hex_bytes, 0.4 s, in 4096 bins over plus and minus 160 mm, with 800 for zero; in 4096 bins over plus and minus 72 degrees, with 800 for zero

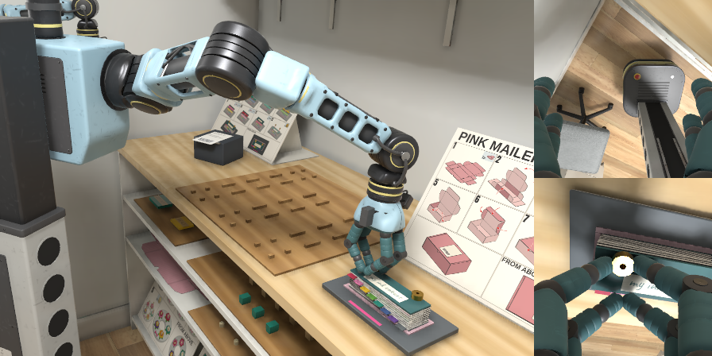R 207 472 791, -6 100 -6, 69 0 -72, 13, tips 18 -15 130, 19 15 131, -19 6 128, -19 -7 127. L -501 301 1466, 0 100 0, 92 0 -39, 112, tips 19 66 131, 19 -66 131, -19 -66 131, -19 66 131. Base. Camera 538, 1 36 93, 100 -4 0

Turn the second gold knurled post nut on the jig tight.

8597597F9878803D74FFF80080080080081880C80080C80E800800800800800800800800800000800800800800800800800800800800800800800800800
